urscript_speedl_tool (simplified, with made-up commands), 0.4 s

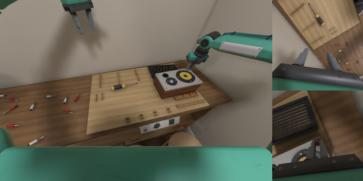R 389 405 555, 0 98 22, 100 0 -1, 12. L -240 152 516, 0 100 0, -50 0 -87, 58. Base. Head 0 50. Camera 539, 0 77 64, 100 0 0

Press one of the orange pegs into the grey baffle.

right: speedl(in_tool([0.003, 0.000, -0.006, 0.00, 0.00, 0.00]), a=5)
right: rq_move(255)
left: speedl(in_tool([-0.001, -0.002, 0.001, 0.00, 0.00, 0.00]), a=5)
left: rq_move(120)
set_base([0.000, 0.000, 0.000])
set_head([0.00, 0.00])
